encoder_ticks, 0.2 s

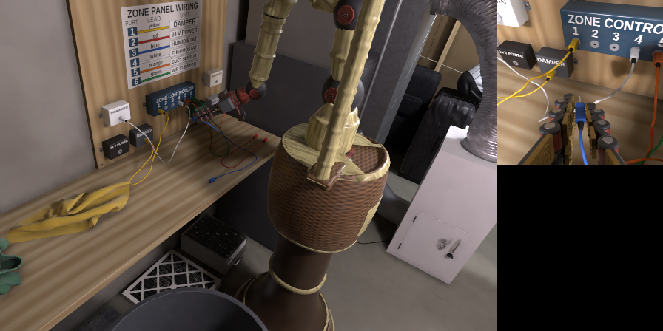R joints 10 8 55 109 -32 -47 5, 582 14 1069, 75 26 -60, 32 -95 -1, 13. Torso joints 424. Base. Camera -228 1006 1738, 39 -72 -58, -83 -55 12
2158,2135,2677,3294,1687,1519,2109,13,424,0,0,2048

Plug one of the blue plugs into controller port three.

2107,2147,2673,3247,1856,1564,2090,0,424,0,0,2048
